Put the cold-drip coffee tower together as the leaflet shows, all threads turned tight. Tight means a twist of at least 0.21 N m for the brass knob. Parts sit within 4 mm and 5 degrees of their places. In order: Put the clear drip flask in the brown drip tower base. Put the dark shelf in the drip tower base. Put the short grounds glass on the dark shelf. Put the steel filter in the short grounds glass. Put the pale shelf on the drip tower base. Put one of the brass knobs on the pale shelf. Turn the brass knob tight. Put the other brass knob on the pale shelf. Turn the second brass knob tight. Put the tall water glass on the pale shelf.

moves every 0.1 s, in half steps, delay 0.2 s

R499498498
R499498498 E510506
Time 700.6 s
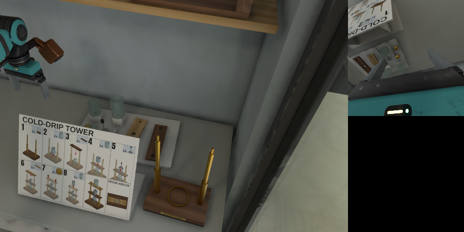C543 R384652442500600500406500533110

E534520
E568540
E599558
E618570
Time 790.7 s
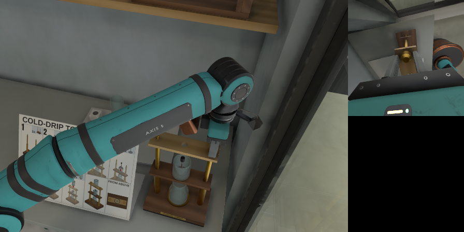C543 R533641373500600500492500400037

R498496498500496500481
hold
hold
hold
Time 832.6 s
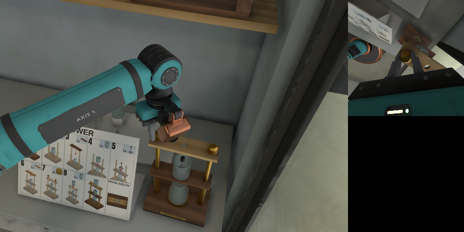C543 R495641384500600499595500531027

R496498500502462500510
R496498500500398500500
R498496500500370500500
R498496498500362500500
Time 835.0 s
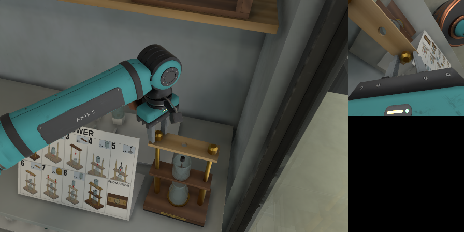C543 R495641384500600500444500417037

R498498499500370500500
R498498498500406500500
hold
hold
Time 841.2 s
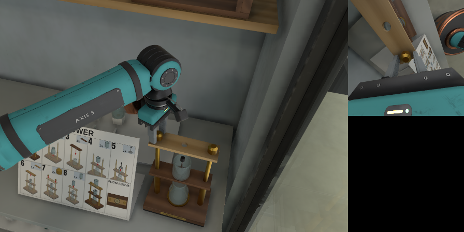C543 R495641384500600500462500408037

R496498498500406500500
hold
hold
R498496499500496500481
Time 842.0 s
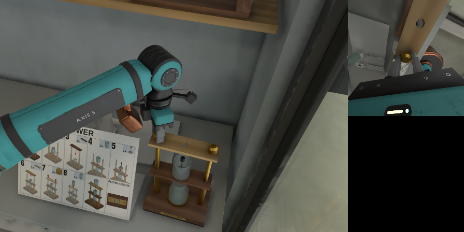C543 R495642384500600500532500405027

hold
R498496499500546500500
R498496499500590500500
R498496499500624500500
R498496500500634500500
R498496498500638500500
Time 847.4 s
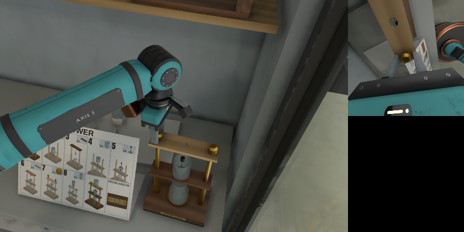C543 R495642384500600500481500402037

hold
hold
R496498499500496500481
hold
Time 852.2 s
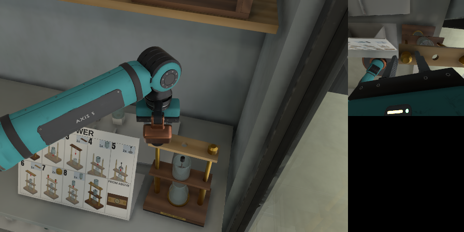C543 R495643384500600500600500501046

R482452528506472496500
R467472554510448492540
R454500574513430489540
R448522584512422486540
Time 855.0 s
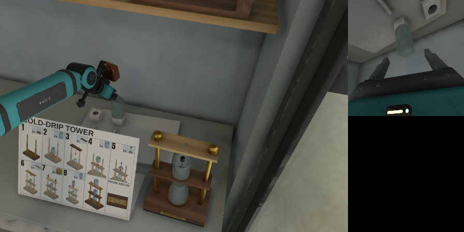C543 R446681473530581550414500551094

hold
hold
hold
R501498497
R502498496
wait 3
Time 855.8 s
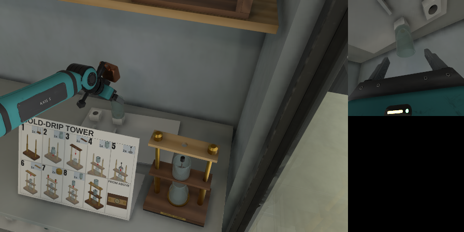C543 R447682473530581550414500551094

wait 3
R501512506
R505530513
R511550522500498500500
R514556524
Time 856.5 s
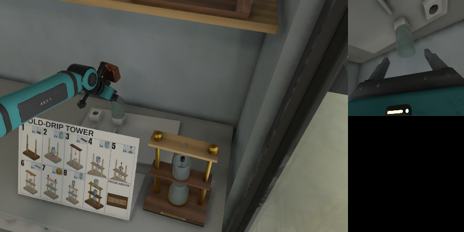C543 R447684474530581550414500551094

R512552521
R510542517
R506532510
R505524509
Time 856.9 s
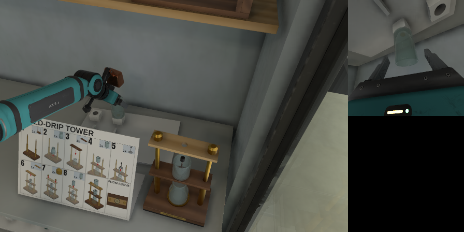C543 R449693478530581550414500551094

R503514505
hold
hold
hold
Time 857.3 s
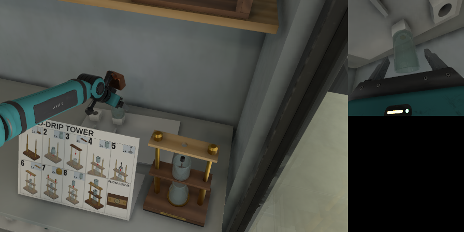C543 R450696479530581550414500551094

R499496498500500500460
R499496498500500500460
R499498498502500499460
R499498498502500499479
hold
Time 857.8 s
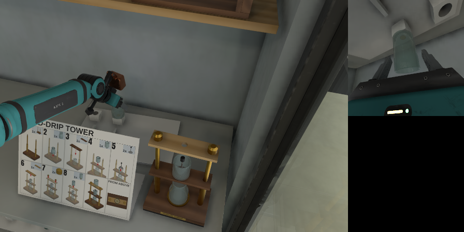C543 R450696479530581550414500551059

hold
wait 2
R499478498
R499456498
R499432498
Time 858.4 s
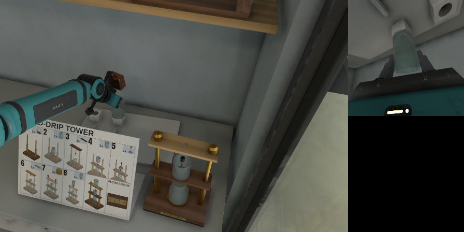C543 R450696479530581551414500551057

R502418492500502500500
R518412471500504500500
R536410444498508501500
R553410421498512501500
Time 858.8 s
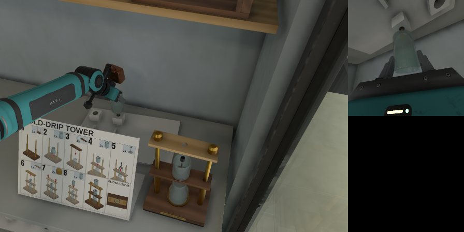C543 R451684478530581550414500551057

R561412408498514501500
R566416406500514500500
R567416402500514500500
R566418403500514500500
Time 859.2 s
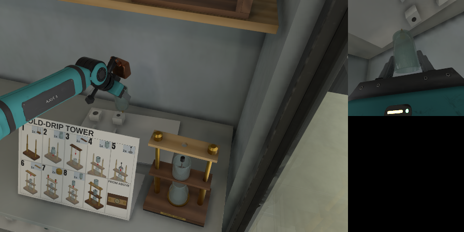C543 R461670464533581548418500557057

R565418403498514501500
R565418403499514498500
R567416404499514498500
R565416403499514498500
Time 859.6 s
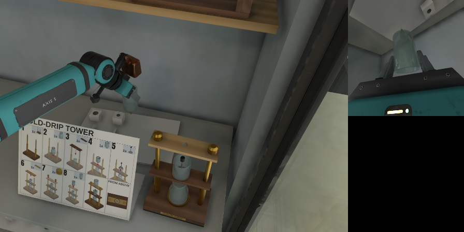C543 R472656448536582545423499563057

R564416403500514500500
R564418403500514500500
R566416404499514499500
R566416404499514499500
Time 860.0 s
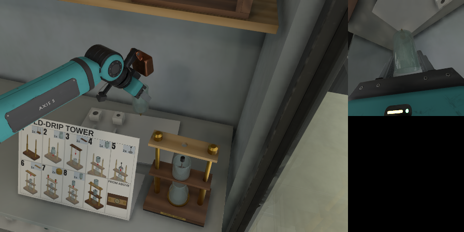C543 R483643432539582542428499569057

R565416404499514499500
R563418403500514497500
R564420401500512497500
R566424398501512499500
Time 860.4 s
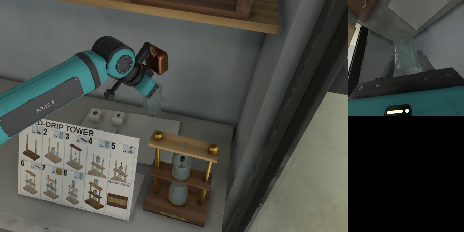C543 R494630416543582539433500575057

R566430396501512498500
R565438390501514498500
R563446386500514497500
R560462387500514497500
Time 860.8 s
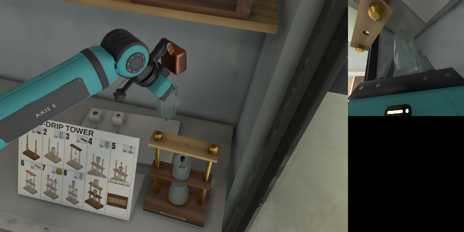C543 R506618399546581536439499579057

R553482395500512497500
R536506425
R518524456
R506528484500502500500
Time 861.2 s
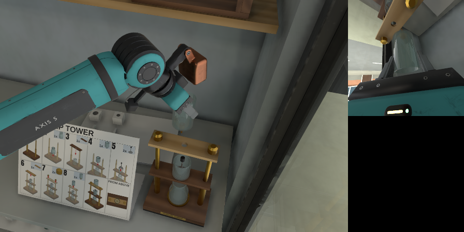C543 R515614382549581533444500583057

R499520494
hold
R497500498
hold
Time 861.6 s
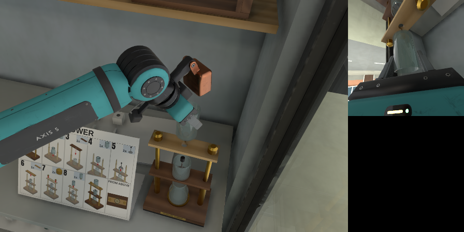C543 R516618380549581533445500584057

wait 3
R494496498
hold
hold
R496496499
hold
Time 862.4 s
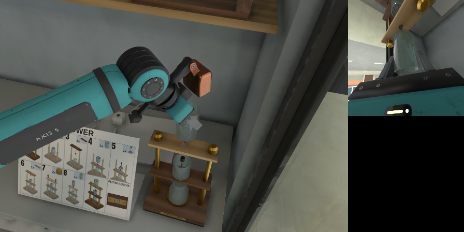C543 R516618380549581533445500584057

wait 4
R497502498
R497508498
R497512498
R497514498
R497520498
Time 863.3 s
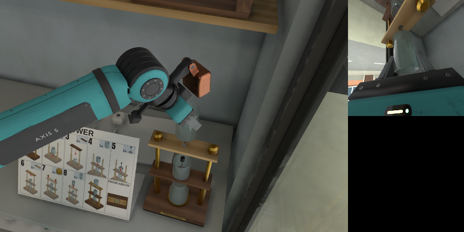C543 R516620380549581533445500584057

R497526498
R497532498
R497530498
R497528498
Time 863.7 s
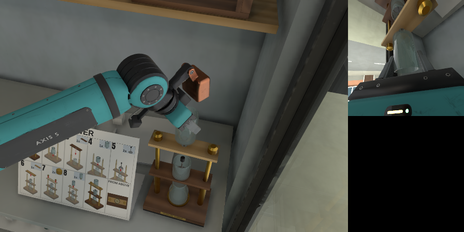C543 R516624380549581533445500584057

R497520498
R497512498
hold
hold
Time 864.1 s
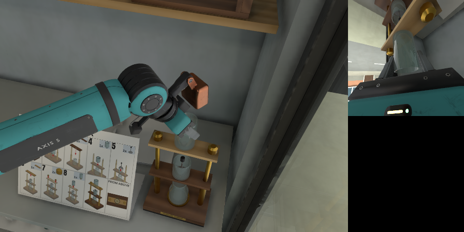C543 R516629380549581533445500584057

hold
R498498499500500500519
hold
hold
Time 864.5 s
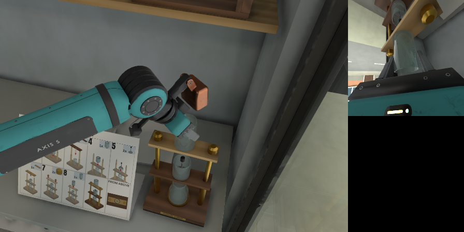C543 R516629380549581533445500584065

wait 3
R492480495
R487462491500500500534
R472436484
R460424476
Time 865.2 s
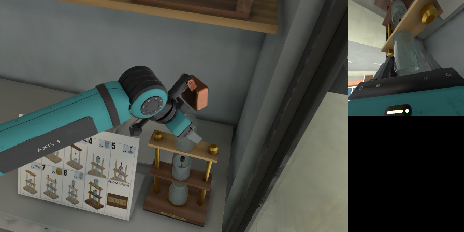C543 R516628379549581533445500584076

R438426464
R420440454
R409454450
R409468450
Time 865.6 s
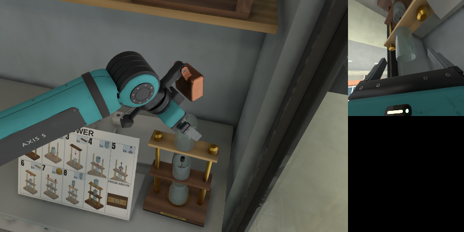C543 R509617375549581533445500584110

R427478459
R448484470
R470492483
R486496493
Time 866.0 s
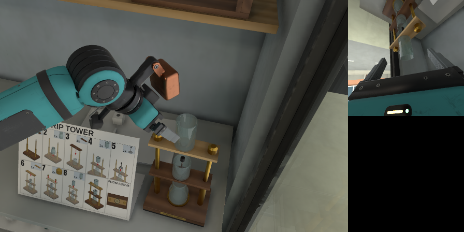C543 R495612368550580533445500584110

hold
hold
hold
hold
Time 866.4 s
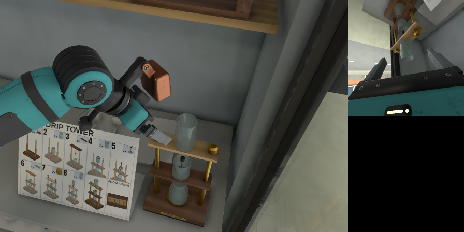C543 R493611366549581533445500584110

hold
hold
hold
hold
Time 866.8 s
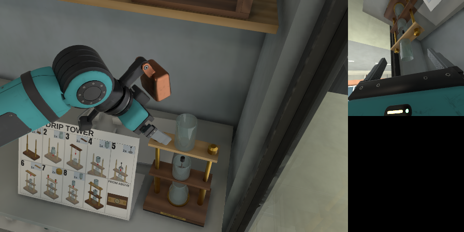C543 R493611366549581533445500584110

hold
hold
hold
hold
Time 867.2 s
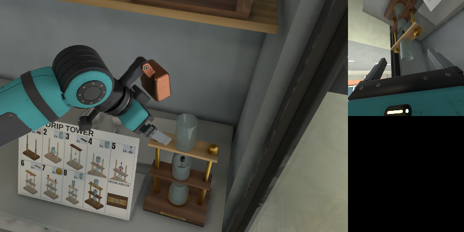C543 R493611366549581533445500584110

done
